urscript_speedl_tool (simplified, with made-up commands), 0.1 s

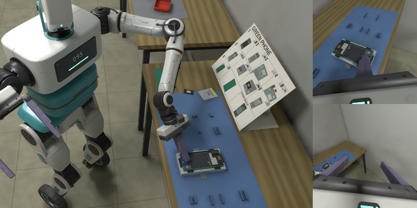R -242 677 402, 70 48 -53, -67 19 -72, 128. L 211 1059 640, 43 76 -48, -75 0 -66, 0. Base. Camera 1102, 7 75 65, 100 -9 0

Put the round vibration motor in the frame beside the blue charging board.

right: speedl(in_tool([0.000, 0.000, 0.000, 0.00, 0.00, 0.00]), a=5)
right: rq_move(0)
left: speedl(in_tool([0.000, 0.000, 0.000, 0.03, 0.00, -0.03]), a=5)
left: rq_move(255)
set_base([0.000, 0.000, 0.00])
